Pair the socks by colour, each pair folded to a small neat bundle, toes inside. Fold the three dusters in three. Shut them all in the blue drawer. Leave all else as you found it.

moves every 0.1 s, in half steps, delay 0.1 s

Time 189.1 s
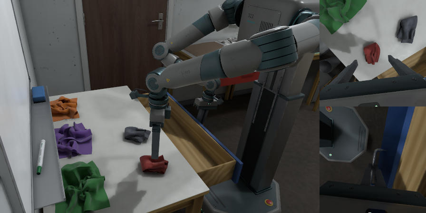C530 R566696541483598492411482458012e513605594 L504647434500600500504500600118e574541402

hold
hold
R507500505
R510500507
R514500508
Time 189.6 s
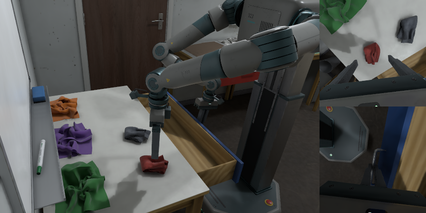C530 R567696541484598492411482458012e513606594 L504647434500600500504500600118e574541402

R518500510
R519500510
R521500511
R525500513
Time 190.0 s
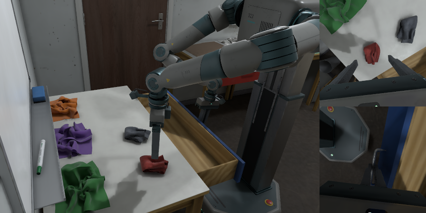C530 R569696542484598492411482458012e514607595 L504647434500600500504500600118e574541402

R527500514
R527500514e507508494
R527500514
R525500513
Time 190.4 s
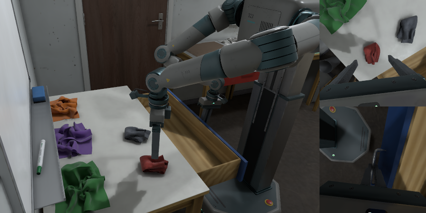C530 R573696544484598492411482458012e516609594 L504646434500600500504500600118e574541402

R527500514
R525500513e500502478
R525500513e491492459
R521500511e484484445
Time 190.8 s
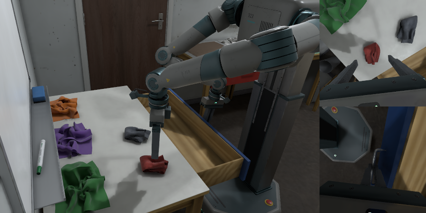C530 R576696545484598492411482458012e516610592 L504647434500600500504500600118e574541402

R518500510e484480445
R514500508e487484453
R512500507e492486464
hold
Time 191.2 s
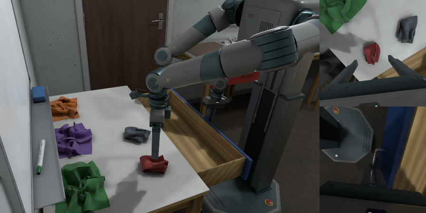C530 R578696546484598492411482459012e515608584 L504647434500600500504500600118e574541402

R507500505
hold
hold
hold
R503500503503500499506
